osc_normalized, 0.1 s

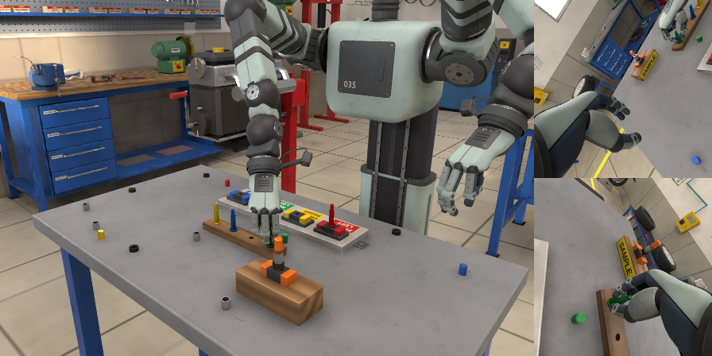R 532 57 34, -1 0 -100, 77 64 0, 5, tips 12 29 104, 20 48 105, 5 46 106, -8 34 55. L 434 349 154, -1 0 -100, -97 26 1, 34, tips 13 -16 104, 20 -62 105, 5 -63 105, -9 -34 55. Base. Camera 1074 538 411, -70 -63 -34, -67 74 0

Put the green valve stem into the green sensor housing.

[-0.006, -0.003, 0.042, 0.000, 0.000, 0.000, 1.00, 0.000, -0.012, 0.001, -0.003, -0.009, 0.001, 0.000, 0.008, -0.001, 0.000, 0.000, 0.000, 0.000, 0.000, 0.000, 0.000, 0.000, 0.000, 0.16, 0.000, 0.000, 0.000, 0.000, 0.000, 0.000, 0.000, 0.000, 0.000, 0.000, 0.000, 0.000, 0.000, 0.000, 0.000]
